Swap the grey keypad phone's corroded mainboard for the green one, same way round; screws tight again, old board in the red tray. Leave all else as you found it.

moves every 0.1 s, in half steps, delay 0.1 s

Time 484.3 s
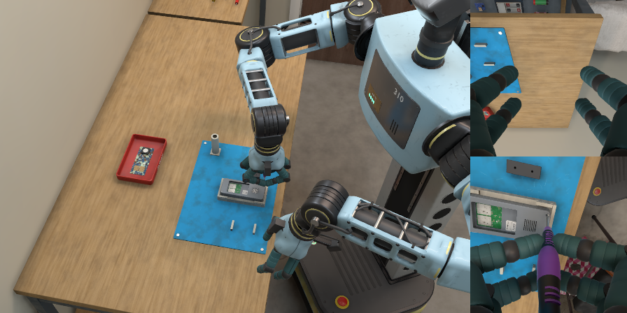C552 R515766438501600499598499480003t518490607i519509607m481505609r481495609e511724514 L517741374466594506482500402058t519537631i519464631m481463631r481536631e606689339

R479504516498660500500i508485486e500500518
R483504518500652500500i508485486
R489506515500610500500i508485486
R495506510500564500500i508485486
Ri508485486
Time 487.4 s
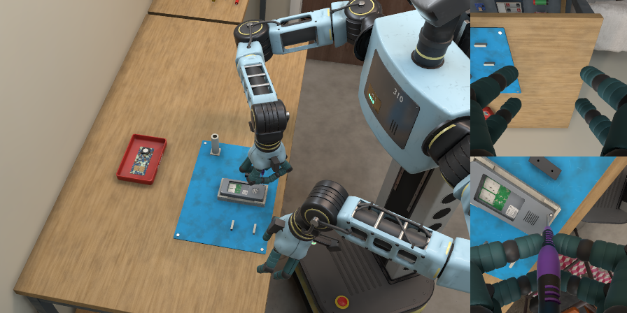C552 R517763439502600500582498558003t518490607i519509607m481505609r481495609e509719515 L517741374466594506482500402058t519537631i519464631m481463631r481536631e606689339

R514496523500346500500i508485486
R510498525500346498500i508485486
R504498526500346498500i508485486
R500498524500346498500i508485486
R494500523500346500500i508485486
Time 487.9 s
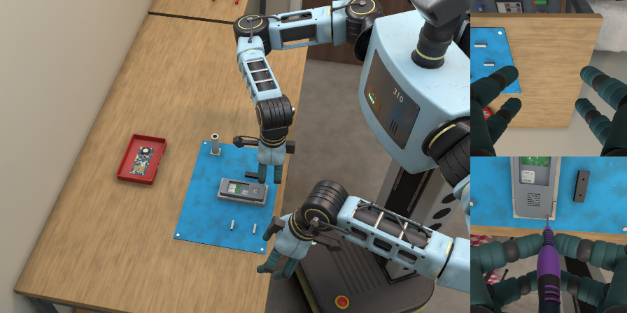C552 R519763443502600502488498599003t518490607i519509607m481505609r481495609e509716518 L517741374466594506482500402058t519537631i519464631m481463631r481536631e606689339

R490500521498346500500i508485486
R488500519498346500500i508485486
R483498516500346500500i508485486
R481498512500346500500i508485486
R480498506500346500500i508485486
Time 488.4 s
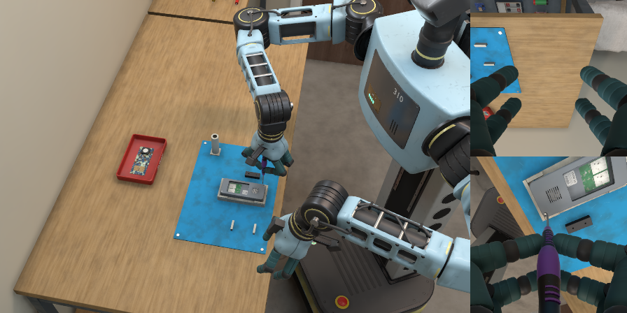C552 R517763447499600502407498537003t518490607i519509607m481505609r481495609e508714522 L517741374466594506482500402058t519537631i519464631m481463631r481536631e606689339

R480500500500346498500i508485486
R481500494500346500500i508485486
R481498490500346500500i508485486
R483498487498346500500i508485486
R487498485500346500500i508485486
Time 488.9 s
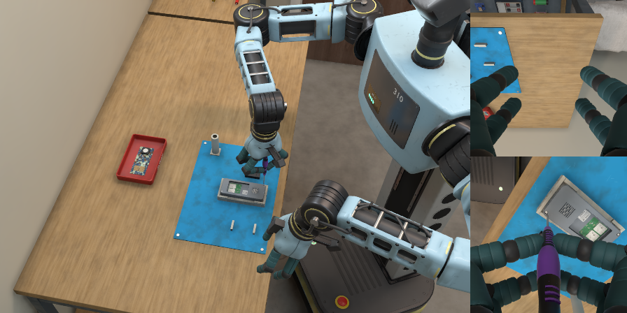C552 R513763446498600501423499437003t518490607i519509607m481505609r481495609e508712522 L517741374466594506482500402058t519537631i519464631m481463631r481536631e606689339

R491500485500364500500i508485486
R495500488500408500500i508485486
Rt499510492i508485486
R502498500498482500500i508485486
R502498502i508485486
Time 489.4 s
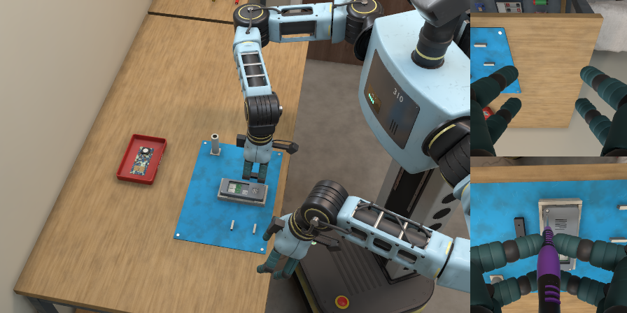C552 R511763443498600499483499401003t518490607i519509607m481505609r481495609e508711520 L517741374466594506482500402058t519537631i519464631m481463631r481536631e606689339

Ri508485486
Ri508485486
Ri508485487
R502502502i508485487
R504508502i508485486
R506510501i508485486
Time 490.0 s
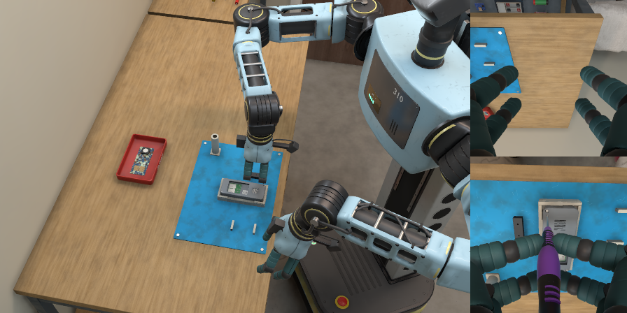C552 R511763443498600499485498401003t518490607i519509608m481505609r481495609e508712520 L517741374466594506482500402058t519537631i519464631m481463631r481536631e606689339

R504510502i508485486
R502508502i508485486
R502508504i508485486
R502508504i508485486
R502508504i508485486
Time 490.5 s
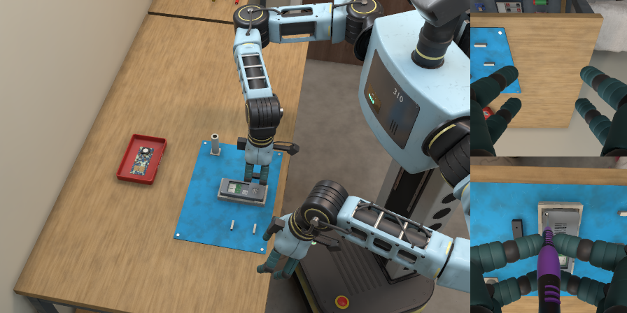C552 R511765443498600499485498401003t518490607i519509608m481505609r481495609e508713520 L517741374466594506482500402058t519537631i519464631m481463631r481536631e606689339

R500506502i508485486
Ri508485486
Rt500510492i508485486
Ri508485486
Ri508485486
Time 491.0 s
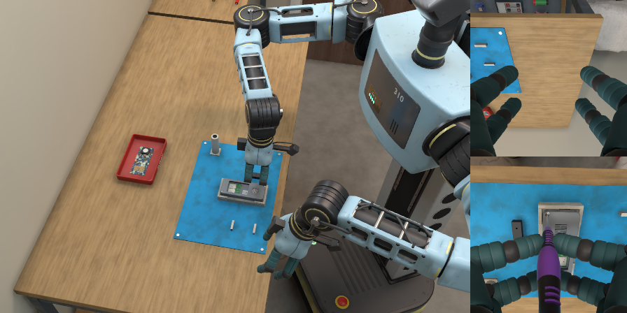C552 R511766443499600498485498401003t518490607i519509607m481505609r481495609e508713520 L517741374466594506482500402058t519537631i519464631m481463631r481536631e606689339

Ri508485486
R503504506502518500500i508485486
R505504512502562500500i508485486
R510504517502608500500i508485486
R514504521500640502500i508485486
R518504520500654502500i508485486
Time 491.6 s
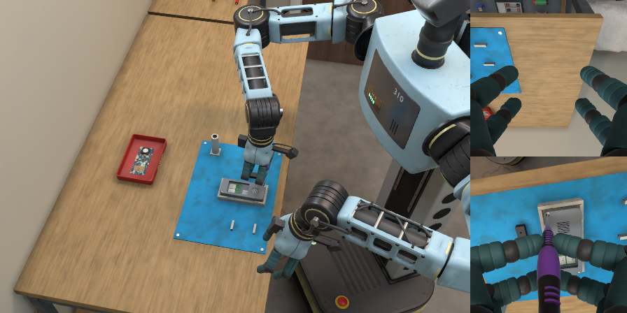C552 R512766444499600500452499412003t518490607i519509607m481505609r481495609e508713521 L517741374466594506482500402058t519537631i519464631m481463631r481536631e606689339

R522504516500658502500i508485486
R523506512500660500500i508485486
R525506508500660500500i508485486
R524506502502660500500i508485486
R524506498502658500500i508485486
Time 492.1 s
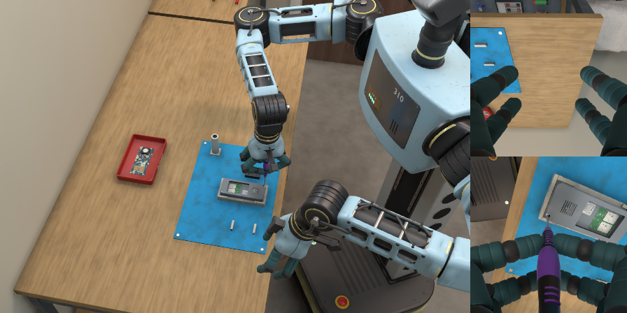C552 R516766447499600501400499502003t518490607i519509607m481505609r481495609e509716522 L517740374466594506482500402058t519537631i519464631m481463631r481536631e606689339

R521506492502658500500i508485486
R519506488502658500500i508485486
R517506484502660500500i508485487
R512506481502660500500i508485487
R508506479500660500500i508485486
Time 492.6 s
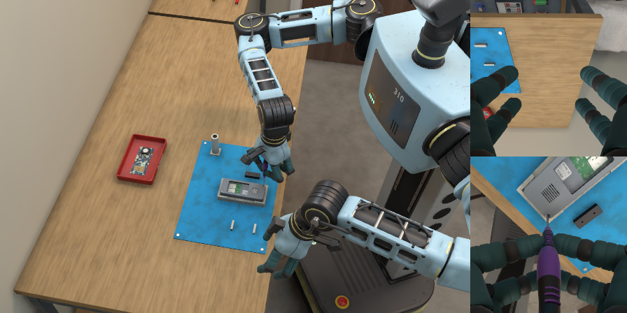C552 R520766444500600502456499590003t518490607i519509607m481505609r481495609e509719519 L517741374466594506482500402058t519537631i519464631m481463631r481536631e606689339

R502506478500658500500i508485486
R496506480500658500500i508485486
R492506481500660498500i508485487
R486500483500660500500i508485486
R485498487500658500500i508485486
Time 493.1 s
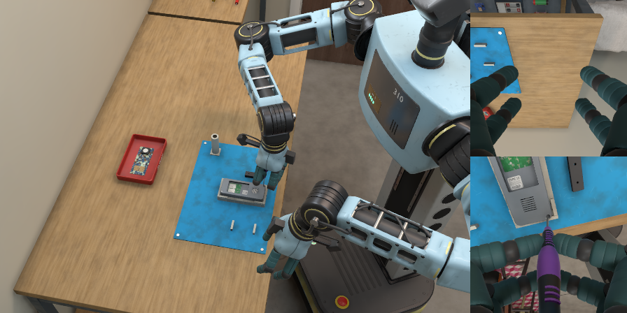C552 R520766440502600500560499580003t518490607i519509608m481505609r481495609e510722515 L517741374466594506482500402058t519537631i519464631m481463631r481536631e606689339

R481498492500658500500i508485486
R480498496500656500500i508485486
R478500500500656500500i508485486
R476500506500656502500i508485486e499496506
R479500512500658502500i508485486e497492512
